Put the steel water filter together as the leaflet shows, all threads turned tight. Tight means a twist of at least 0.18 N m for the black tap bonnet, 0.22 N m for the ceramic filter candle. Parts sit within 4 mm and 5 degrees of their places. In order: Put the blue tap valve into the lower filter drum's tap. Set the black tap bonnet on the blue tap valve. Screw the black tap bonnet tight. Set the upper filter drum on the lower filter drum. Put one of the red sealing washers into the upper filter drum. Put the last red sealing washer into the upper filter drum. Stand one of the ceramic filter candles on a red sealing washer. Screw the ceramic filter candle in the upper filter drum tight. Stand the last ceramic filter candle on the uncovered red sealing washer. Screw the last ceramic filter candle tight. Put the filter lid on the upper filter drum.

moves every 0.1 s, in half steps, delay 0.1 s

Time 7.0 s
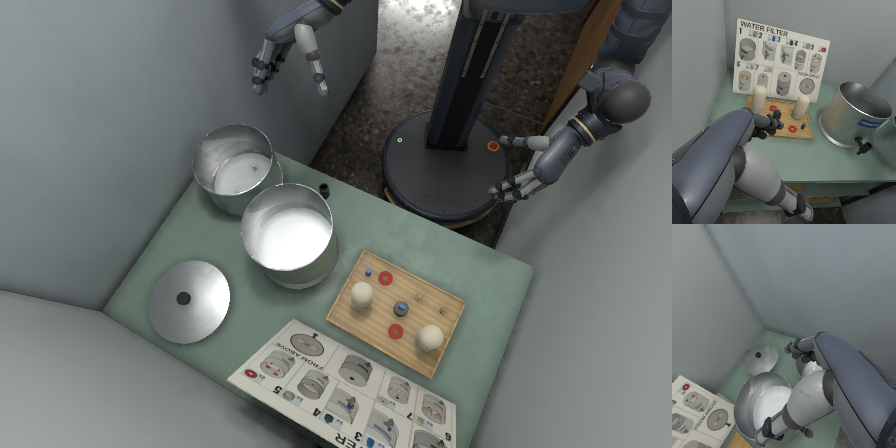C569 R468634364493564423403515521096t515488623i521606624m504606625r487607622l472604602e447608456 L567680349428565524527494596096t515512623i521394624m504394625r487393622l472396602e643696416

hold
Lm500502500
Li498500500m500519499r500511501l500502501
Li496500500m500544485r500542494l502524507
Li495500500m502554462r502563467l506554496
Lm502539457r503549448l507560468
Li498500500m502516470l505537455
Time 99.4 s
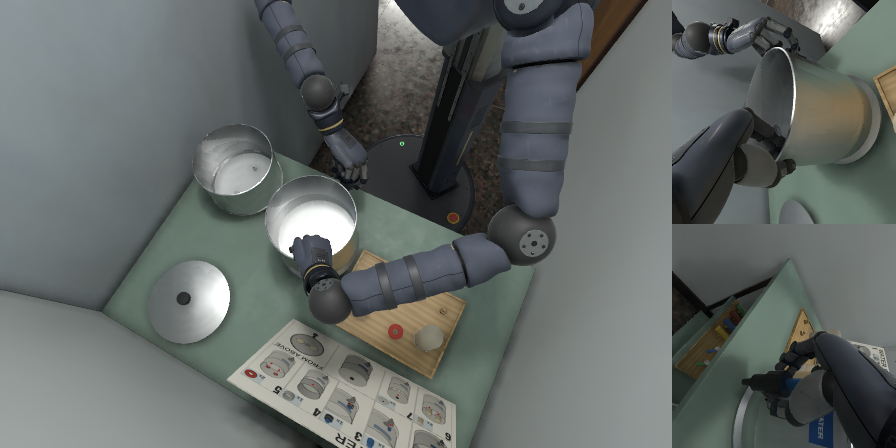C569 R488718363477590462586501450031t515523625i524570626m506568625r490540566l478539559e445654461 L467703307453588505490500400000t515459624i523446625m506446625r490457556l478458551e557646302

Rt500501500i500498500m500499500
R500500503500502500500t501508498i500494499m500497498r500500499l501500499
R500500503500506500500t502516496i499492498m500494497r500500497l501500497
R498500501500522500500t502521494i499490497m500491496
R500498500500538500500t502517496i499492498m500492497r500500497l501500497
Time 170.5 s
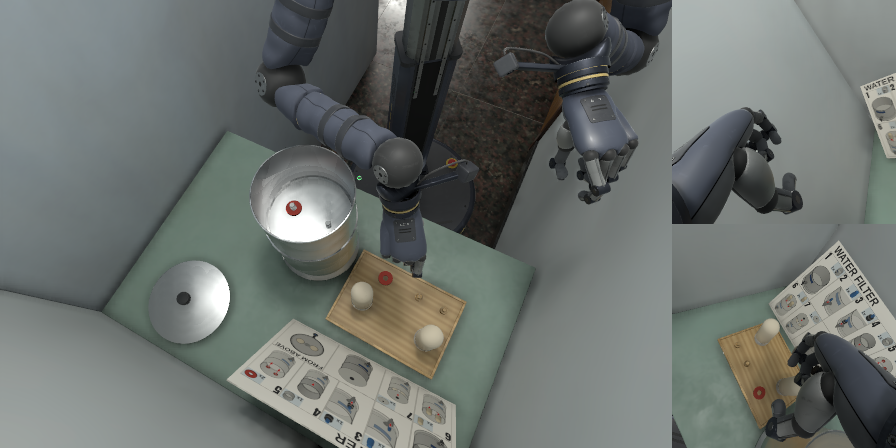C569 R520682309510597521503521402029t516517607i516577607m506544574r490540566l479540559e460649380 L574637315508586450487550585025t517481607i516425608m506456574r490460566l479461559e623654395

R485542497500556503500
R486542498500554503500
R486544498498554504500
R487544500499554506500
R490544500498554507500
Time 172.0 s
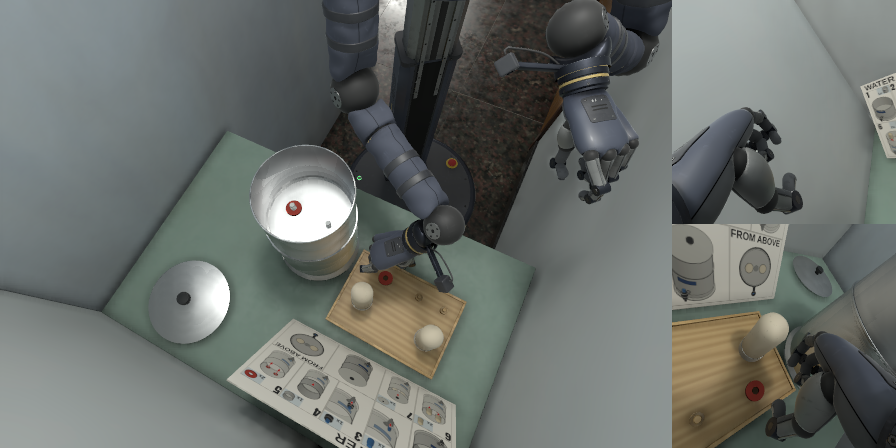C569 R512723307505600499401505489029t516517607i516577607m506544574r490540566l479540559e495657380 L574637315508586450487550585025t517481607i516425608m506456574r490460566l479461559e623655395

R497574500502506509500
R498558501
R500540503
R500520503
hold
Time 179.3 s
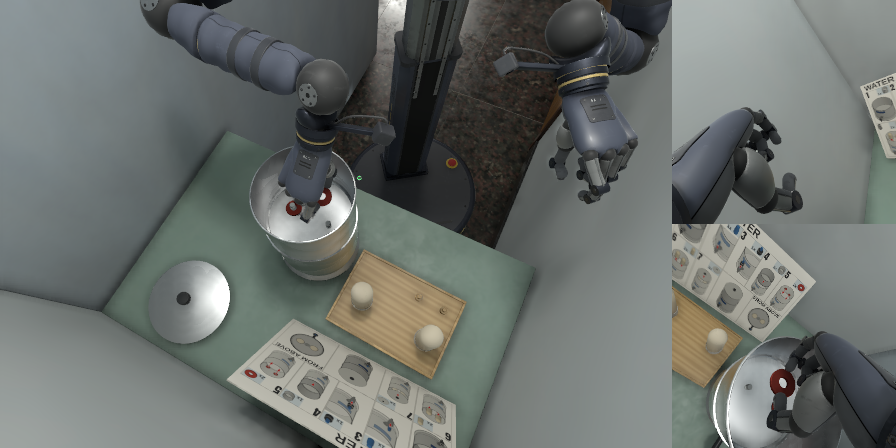C569 R479663326507599514455516412018t517524607i517569607m506545564r490541557l478541552e422615390 L574637315508586450487550585025t517481607i516425608m506456574r490460566l479461559e623654395

hold
hold
R501522502
R500546500
R498568501
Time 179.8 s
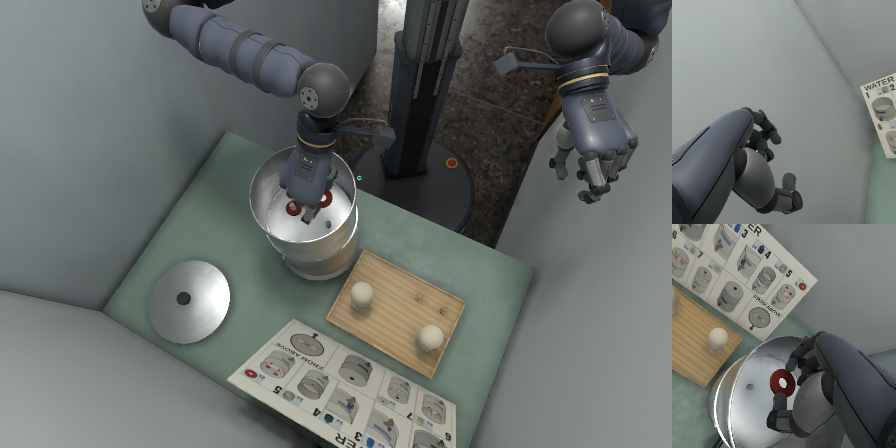C569 R479666326507599514455516412018t517524607i517569607m506545564r490541557l478541552e422616391 L574637315508586450487550585025t517481607i516425608m506456574r490460566l479461559e623654395

R498582501
R500588500
R500584500e518530514
R501572502
R500558500
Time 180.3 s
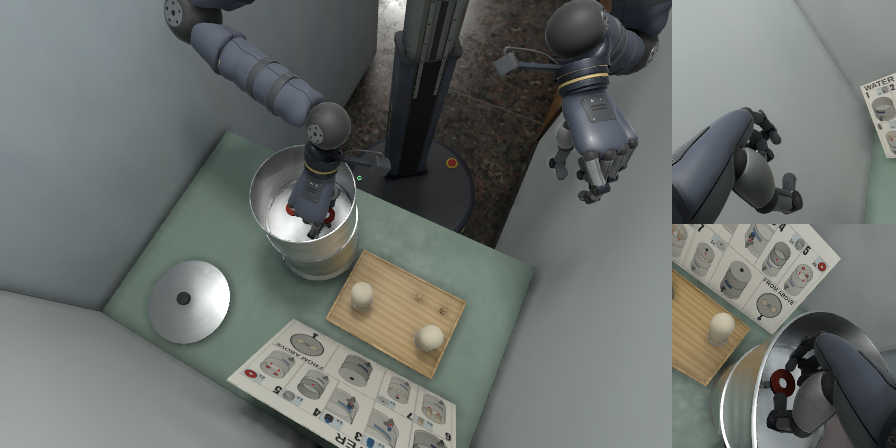C569 R479688327507599514455516412018t517524607i517569607m506545564r490541557l478541552e427624395 L574637315508586450487550585025t517481607i516425608m506456574r490460566l479461559e623654395

R500542500
R500528500
R501522502
R500520500
R500520500
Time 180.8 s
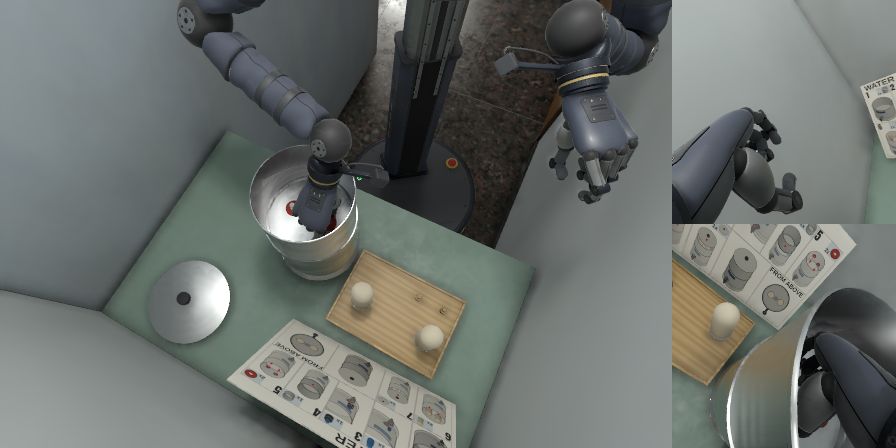C569 R479697326507599514455516412018t517524606i517569608m506545564r490541557l478541552e430628397 L574637315508586450487550585025t517481607i516425608m506456574r490460566l479461559e623654395

R500518500
R500512500
hold
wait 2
Rt500501499i500498499
Rt499500500i500499500
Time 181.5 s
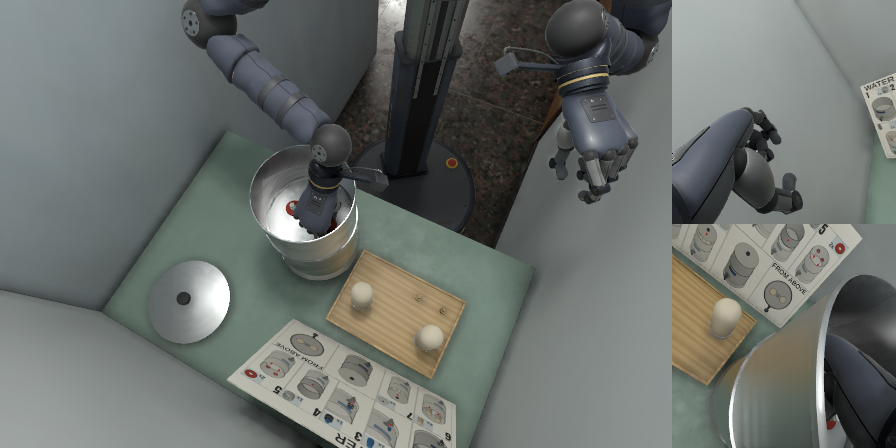C569 R479700326507599514455516412018t517524607i517569608m506545564r490541557l478541552e431630398 L574637315507586450487550585025t517481607i516425608m506456574r490460566l479461559e623654395

Rt500498500i500502500
Rt500497500i500503500
Rt500495500i500506500m500500502r500500501l500500501
Ri499504500m500499505r500498503
Rm500500506r500499506l501497503
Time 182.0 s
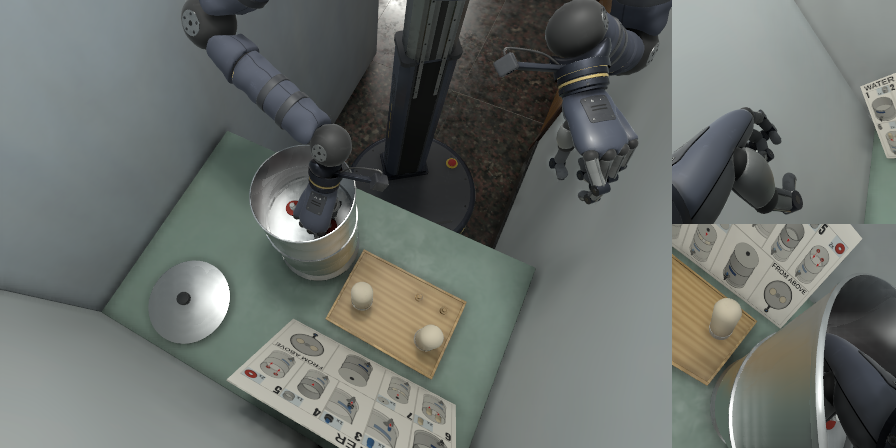C569 R479700326507599514455516412023t517520606i517572608m506545564r490541558l478541552e431630398 L574637315508586450487550585025t517481607i516425608m506456574r490460566l479461559e623654395

Rm500500506l501497504
Rm500500505r500500504
hold
R500490500r500500502l500500502
R500470500m500500501
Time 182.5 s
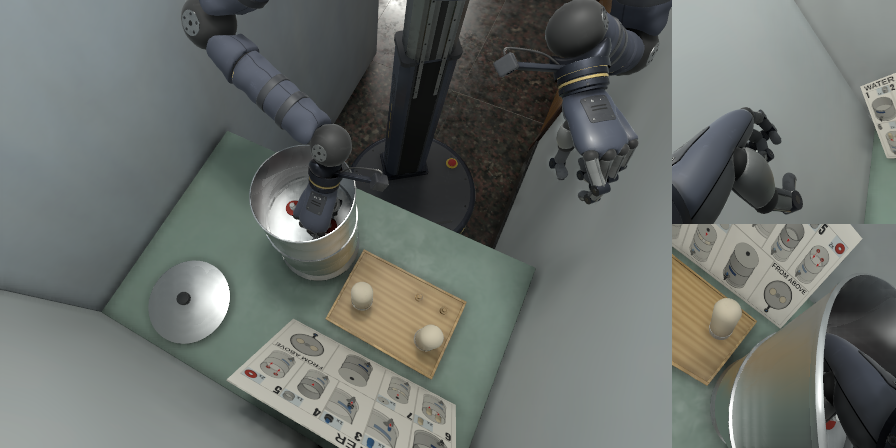C569 R479700326507599514455516412026t517518606i516575608m506544573r490540564l479538557e431630398 L574637315508586450487550585025t517481607i516425608m506456574r490460566l479461559e623654395

R500446500
R500424500l500501501e476466486
R500410500e473460481
R500404500e474460480
R501410502
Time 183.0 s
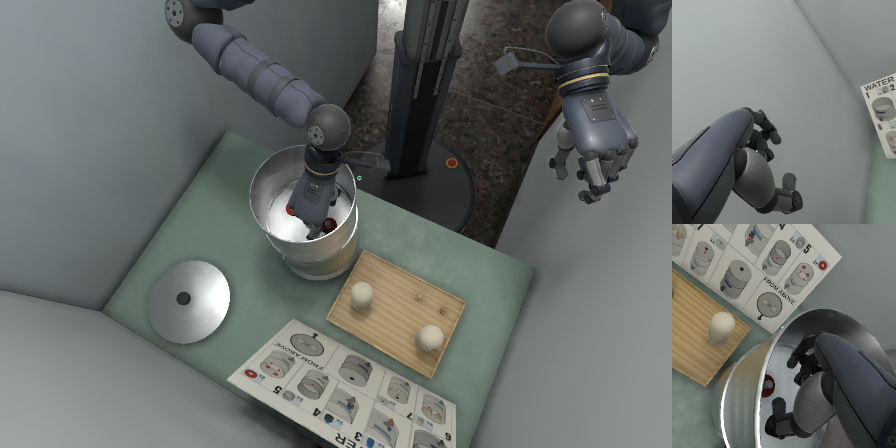C569 R479684326507599514455515412026t517518606i516575608m506544574r490540566l478539559e426623395 L574637315507586450487550585025t517481607i516425608m506456574r490460566l479461559e623654395

R500422500
R500440500
R500456500
R500474500
R502490499
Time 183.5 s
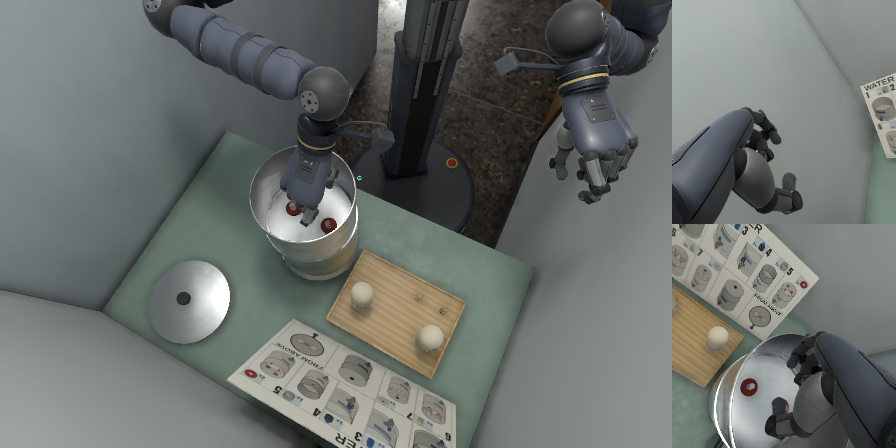C569 R479666327507599514455515412026t517518606i516575608m506544574r490540566l478539559e422616391 L574637315508586450487550585025t517481607i516425608m506456574r490460566l479461559e623655395

R502498499
R500500500
hold
Rt500500501i500501502
Rt501496508i499507510
Rt501486515i498519516
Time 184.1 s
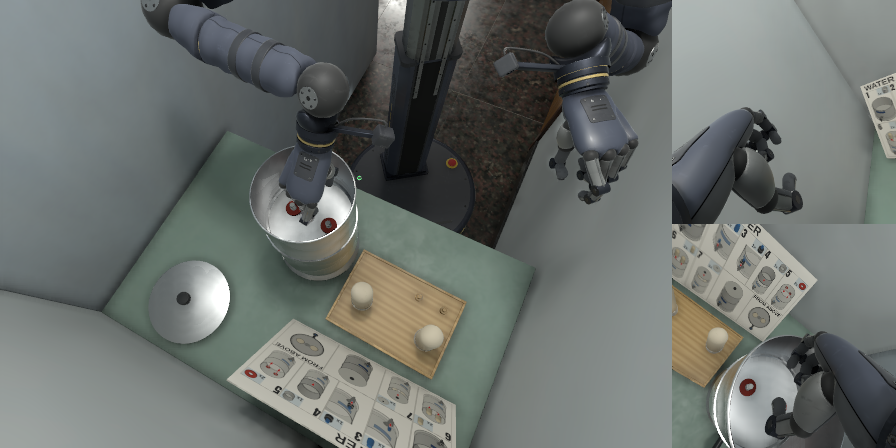C569 R479664326507599514455516412026t517518607i516575608m506544574r490540566l478539559e422615391 L574637315508586450487550585025t517481607i516425608m506456574r490460566l479461559e623655395

Rt498476515i499524513
Rt498475508i500518506
Rt499485501i501508500
Rt500494499i501504499
Rt499497499
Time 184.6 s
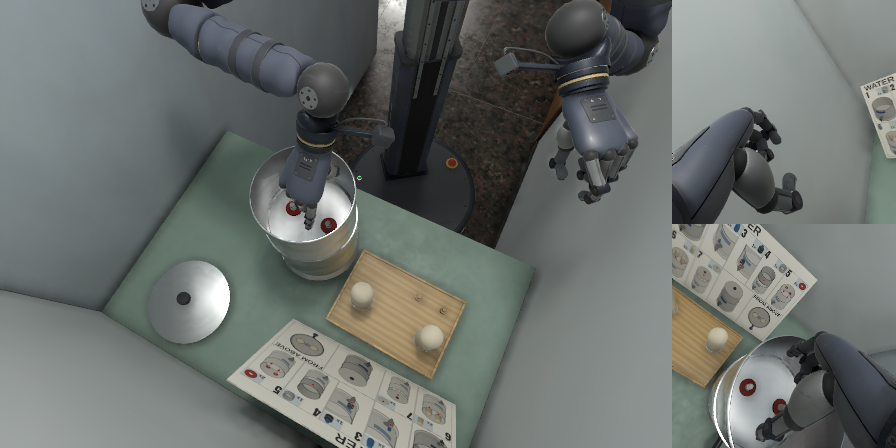C569 R479664326507599514455516412068t516490624i515602625m506544574r490540566l478539559e422615391 L574637315508586450487550585025t517481607i516425608m506456574r490460566l479461559e623655395

hold
hold
hold
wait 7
R504480489t501511502i500495502
R512460476498500501500t500518502i499488502
